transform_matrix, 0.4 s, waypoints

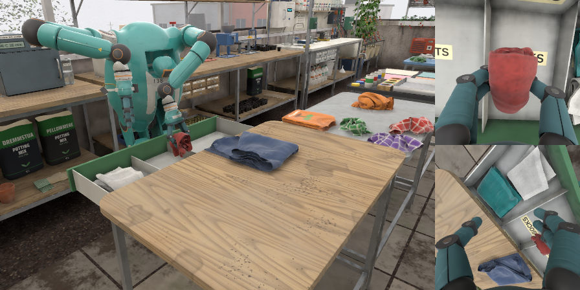R 417 -370 955, 15 -8 -98, -85 49 -17, 89, tips 0 -54 146, 12 52 147, -12 53 146. L 397 -124 791, 35 1 -94, 7 -100 2, 25, tips 0 26 146, 12 -16 147, -12 -17 147. Base. Camera 1399 -901 1317, -65 65 -39, 71 70 -1
right matrix: -0.497 -0.854 0.154 0.417 -0.868 0.490 -0.083 -0.370 -0.005 -0.175 -0.985 0.955; gripper: 0.089; thumb: 0.000 -0.054 0.146; index: 0.012 0.052 0.147; middle: -0.012 0.053 0.146
left matrix: 0.936 0.073 0.346 0.397 0.074 -0.997 0.011 -0.124 0.345 0.015 -0.938 0.791; gripper: 0.025; thumb: 0.000 0.026 0.146; index: 0.012 -0.016 0.147; middle: -0.012 -0.017 0.147
base: 0.000 0.000 0.000

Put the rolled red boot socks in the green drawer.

right matrix: -0.497 -0.854 0.154 0.417 -0.868 0.490 -0.083 -0.370 -0.005 -0.174 -0.985 0.955; thumb: 0.000 -0.053 0.146
left matrix: 0.935 0.071 0.347 0.390 0.073 -0.997 0.008 -0.142 0.346 0.018 -0.938 0.739; gripper: 0.023; thumb: 0.000 0.025 0.146; index: 0.012 -0.014 0.146
